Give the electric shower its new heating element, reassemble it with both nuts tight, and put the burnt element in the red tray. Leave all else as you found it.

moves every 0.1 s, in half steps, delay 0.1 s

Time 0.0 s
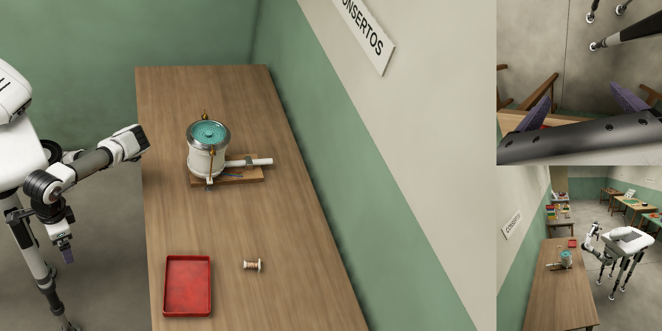C547 R410765413499600499446500584110e444742489

hold
R500498500
R500492500e500492500
R500484500e500484500
R500478500e500476500
R500472500e500470500
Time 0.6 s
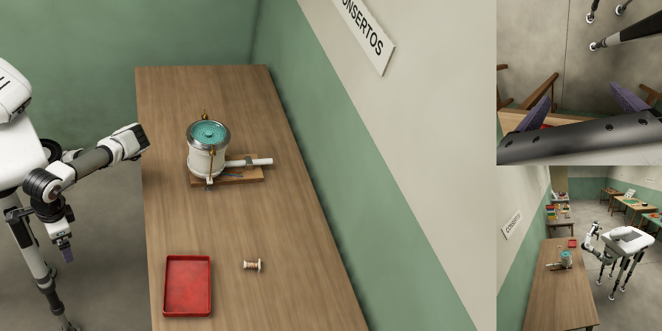C547 R410762413499600499446500584110e444739489

R500464500e500462500
R500456500e500458500
R500450500e498454499
R500446500e497452497
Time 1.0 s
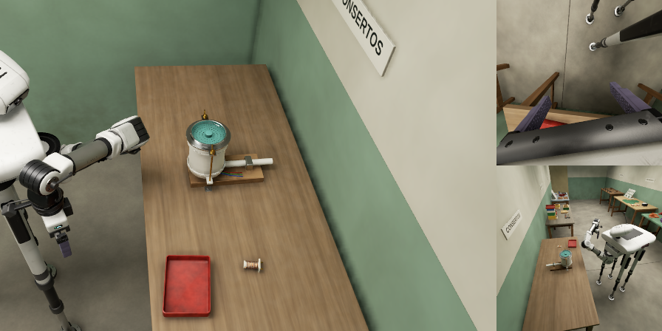C547 R410755413499600499446500584110e444732489

R500450500e498454499
R500456500e500456500
R500458500e500456500
R500456500e500456500
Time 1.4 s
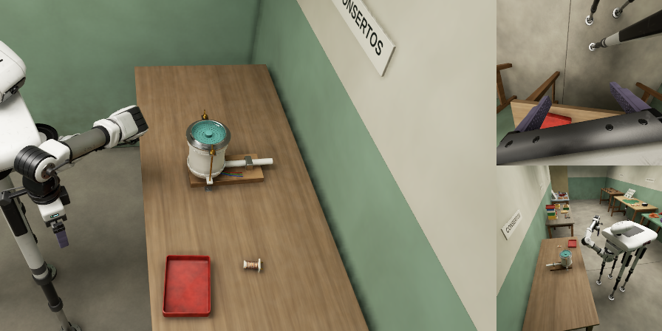C547 R410744413499600499446500584110e443723489

R500456500e500456500
R500460500e500458500
R500460500e500458500
R500460500e500458500
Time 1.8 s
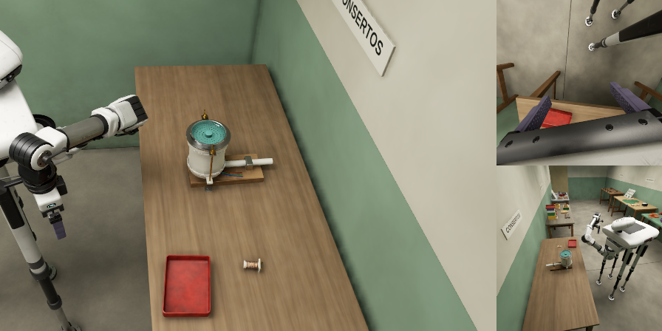C547 R410734413499600499446500584110e443711489

R500456500e500458500
R500458500e500458500
R500460500e500458500
R500460500e502460501
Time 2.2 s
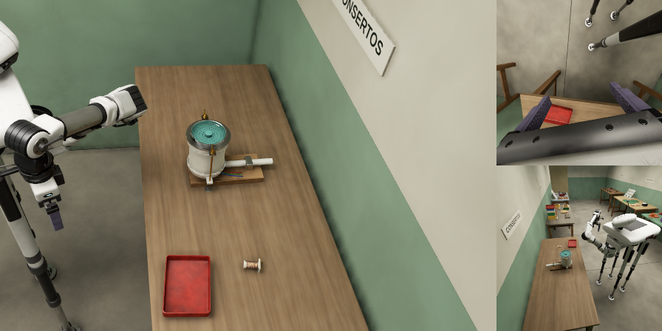C547 R410726413499600499446500584110e443704489

R500458500e500458500
R500458500e500458500
R500460500e500458500
R500458500e500458500
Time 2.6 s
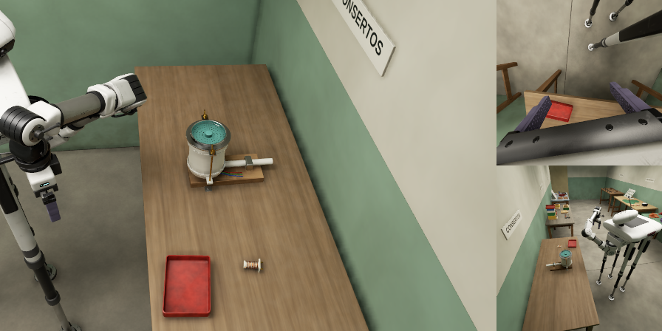C547 R410717413499600499446500584110e443695489

R500456500e500458500
R500458500e500458500
R500458500e500458500
R500458500e500458500
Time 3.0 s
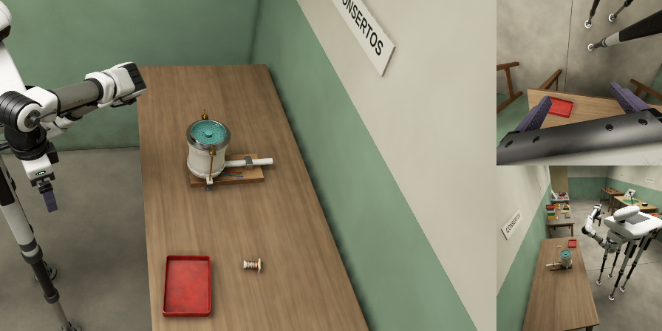C547 R410708413499600499446500584110e443686489

R500458500e500458500
R500460500e500458500
R500458500e500458500
R500458500e500458500
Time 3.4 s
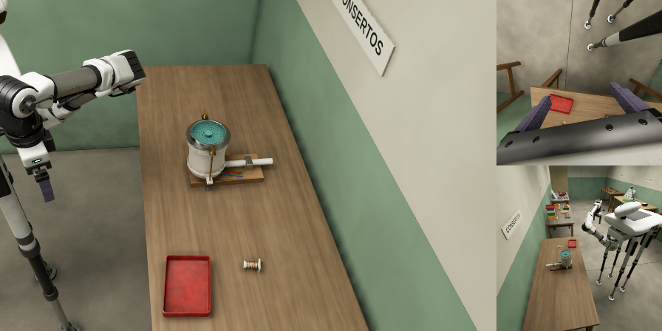C547 R410699413499600499446500584110e443677489

R500460500e500460500
R500460500e500460500
R500460500e500460500
R500460500e500460500
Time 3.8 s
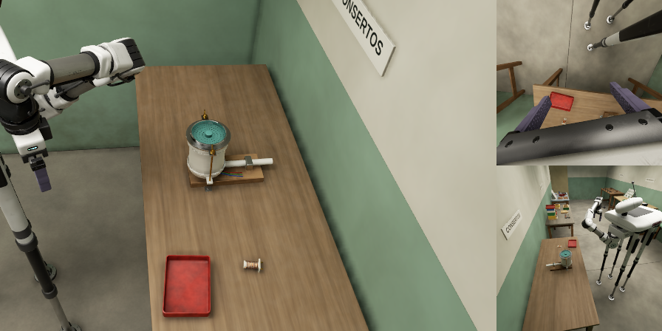C547 R410690413499600499446500584110e443668489

R500464500e502462501
R500470500e504464501
R500478500e504472501
R500486500e502482501
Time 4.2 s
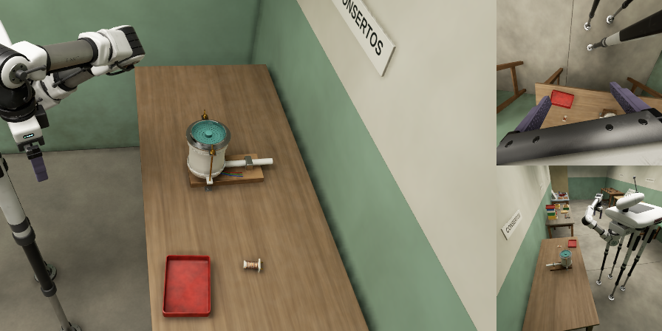C547 R410683413499600499446500584110e444660489

hold
hold
R500498500
hold
hold
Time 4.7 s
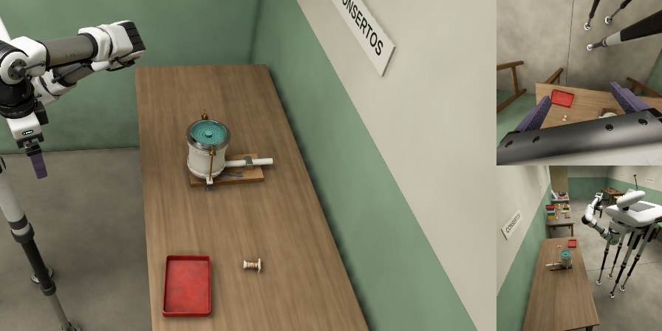C547 R410681413499600499446500584110e444658489

hold
B496495500
B490486500
B483477500
B480472501
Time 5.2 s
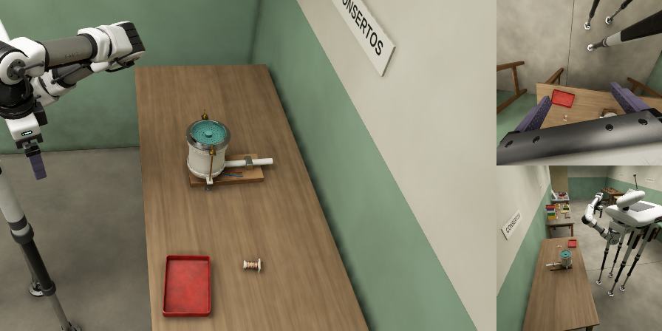C547 R410681410499600499446500584110e444658486

B481474501
B487481500
hold
hold
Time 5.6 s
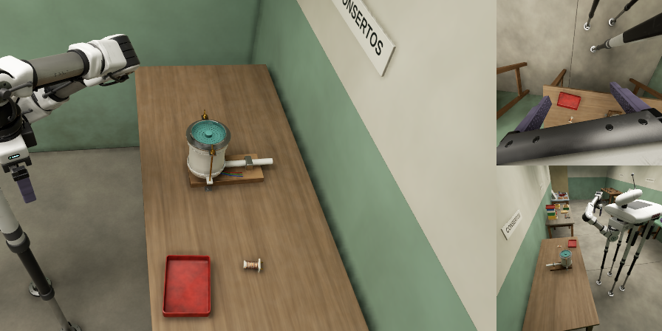C547 R409681396499600500445500584110e443658473

hold
hold
hold
hold
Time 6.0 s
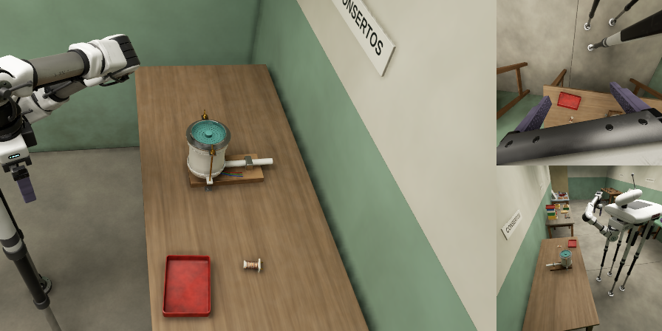C547 R410681397499600499445500584110e443658473

hold
R517504517500500500460
R534512534500498500460
R554518553500492500460
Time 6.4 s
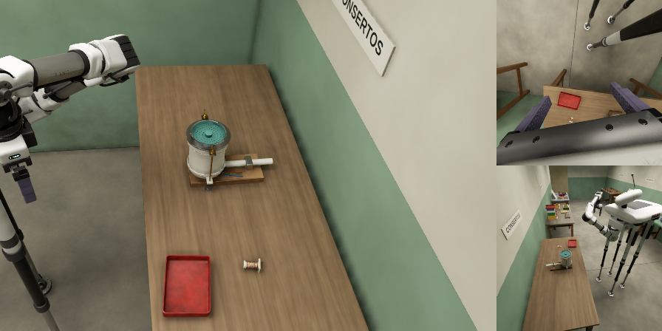C547 R411681398499600499446500584110e444659474

R568520568500486500500
R576522574500478500500
R576524574500474500463
R576524574501472498500
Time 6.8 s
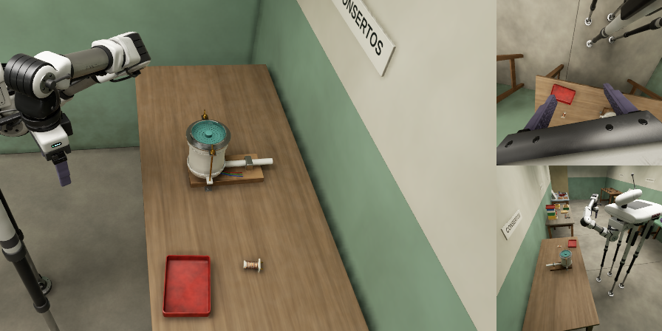C547 R424686411499600499437501578080e447665490

R576522574503470500500
R576522574502470501500e480518583
R576524574500470500500e468506585
R576524574501470498500e467510577
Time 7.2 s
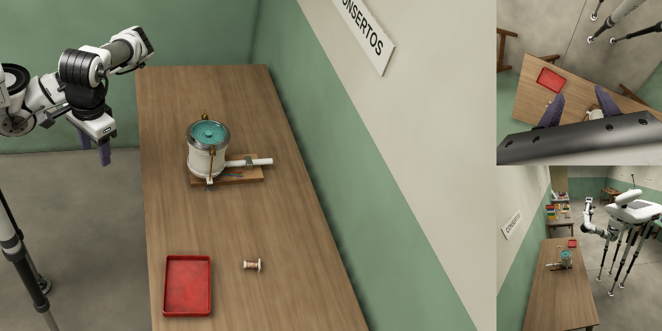C547 R441691427499600499422500563058e446672508

R576524574501470498500e472516565
R576524574501470498500e460500563
R576522574501470498500e460496557
R575522576501470498500
